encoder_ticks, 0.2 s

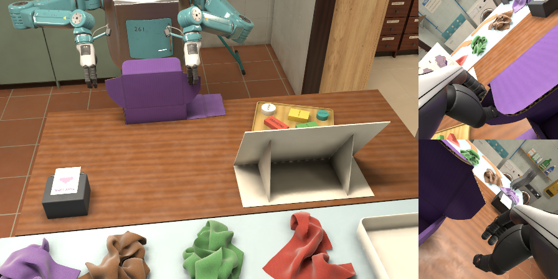R joints 104 55 -86 120 59 -78 69, 538 -211 1001, 6 3 -100, 100 -2 6, 30, tips 15 24 124, 21 69 125, 4 70 125. L joints 86 27 -57 95 45 -97 54, 608 140 1019, 1 0 -100, -100 -4 -1, 0, tips 14 -39 123, 20 -50 125, 4 -51 125. Torso joints 247. Base. Camera 1971 34 1866, -77 10 -63, 13 99 0
3235,2671,1069,3410,2720,1165,2834,30,15,24,124,21,69,125,4,70,125,3025,2360,1403,3134,2562,946,2661,0,14,-39,123,20,-50,125,4,-51,125,247,0,0,2048

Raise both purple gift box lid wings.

3219,2717,1069,3444,2725,1252,2750,30,15,24,124,21,69,125,4,70,125,3023,2359,1401,3132,2562,946,2662,0,18,-68,109,19,-30,114,5,-40,120,247,0,0,2048
